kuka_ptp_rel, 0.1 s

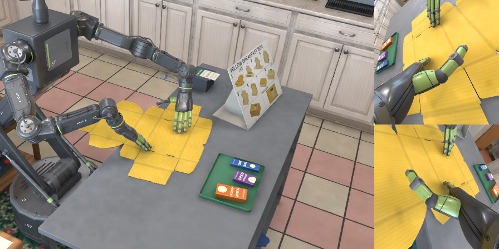R joints 51 32 -46 91 57 -83 -3, 523 -155 832, -16 -15 -98, 71 67 -22, 92, tips 116 43 47, 27 144 97, 4 156 99, -18 145 97, -39 125 83. L joints 73 20 -64 44 83 -76 -52, 624 167 832, -8 21 -97, -35 91 23, 92, tips 116 -43 47, 26 -144 97, 4 -156 98, -19 -143 99, -38 -123 85. Torso joints 375. Base. Camera 1255 -1318 1946, -30 76 -58, 90 42 8

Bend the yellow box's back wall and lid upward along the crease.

R: PTP_REL {A1 -0.08, A2 0.07, A3 0.03, A4 -0.11, A5 0.03, A6 0.11, A7 -0.17}
R: GRIP(89.9)
L: PTP_REL {A1 0.02, A2 -0.08, A3 0.00, A4 -0.18, A5 0.01, A6 0.00, A7 -0.09}
L: GRIP(76.4)
L: SET_index({index_x 0.0, index_y -0.6, index_z -1.0})
L: SET_middle({middle_x 0.5, middle_y 0.8, middle_z 2.2})
L: SET_ring({ring_x 1.2, ring_y -0.2, ring_z -0.1})
